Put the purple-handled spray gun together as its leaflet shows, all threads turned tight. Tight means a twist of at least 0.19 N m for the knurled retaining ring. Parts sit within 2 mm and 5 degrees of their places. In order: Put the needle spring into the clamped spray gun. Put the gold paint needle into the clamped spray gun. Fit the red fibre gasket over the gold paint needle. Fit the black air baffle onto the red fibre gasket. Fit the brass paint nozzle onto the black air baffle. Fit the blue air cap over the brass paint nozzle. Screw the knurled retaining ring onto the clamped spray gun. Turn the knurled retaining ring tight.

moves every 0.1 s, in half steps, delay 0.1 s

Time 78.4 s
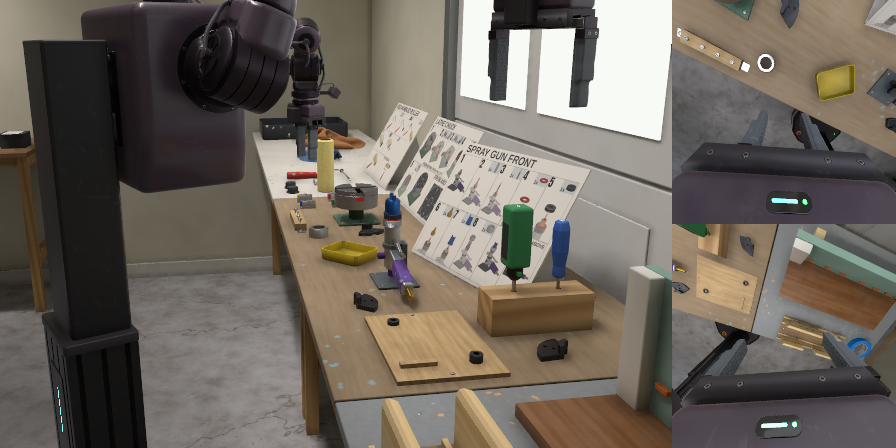C514 R556514460500600499556500417110e489436504 L476566678500600500553499415046e407484655

hold
hold
hold
hold
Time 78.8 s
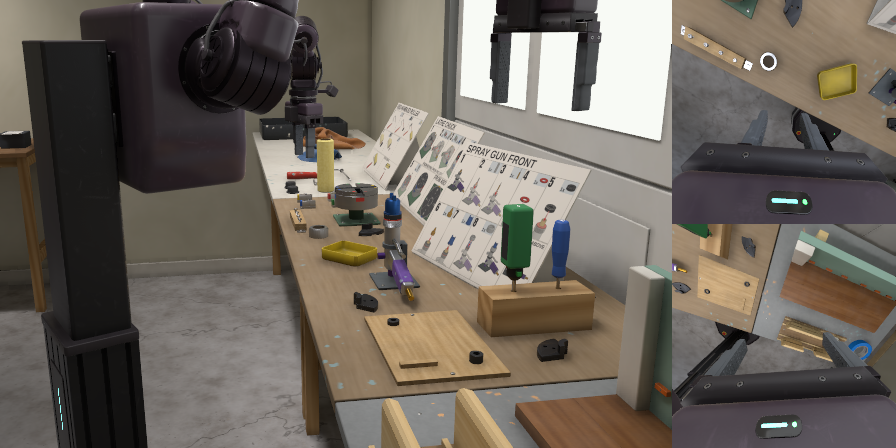C514 R557515457500600500556501417110e489436504 L477565676500600501553501415046e407484654

hold
hold
hold
hold
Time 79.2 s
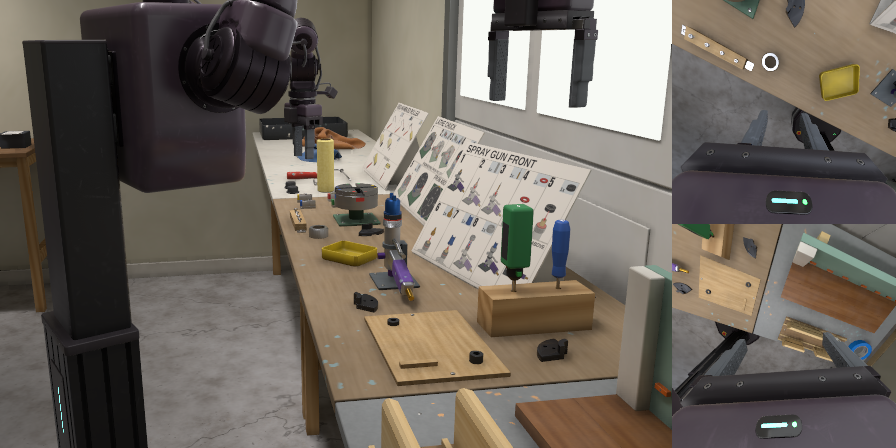C514 R556515460500600500556500417110e489436504 L476566678500600500553500415046e407484655

hold
L500496500
L500498504
L502518511e518498498
